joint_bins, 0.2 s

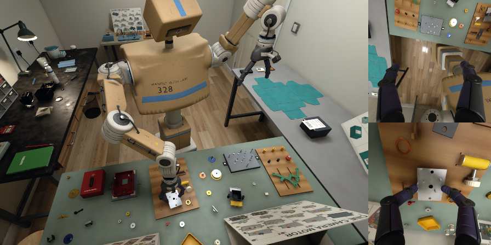R joints 86 10 -122 72 -54 -3 66, 463 -180 37, 15 -2 -99, 2 100 -2, 48, tips 0 -32 145, 0 33 147. L joints 165 28 -129 106 -84 60 -122, 298 282 478, 0 0 -100, 0 -100 0, 126, tips 0 75 146, 0 -74 147. Torso joints 589. Base. Camera 791 -257 888, -65 27 -71, 40 92 -1

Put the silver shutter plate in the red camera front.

135 132 132 137 122 128 131 67 128 128 128 128 128 128 128 128 128 128 128 128 128 255 128 128 128 128 128 128 128 128 128 128
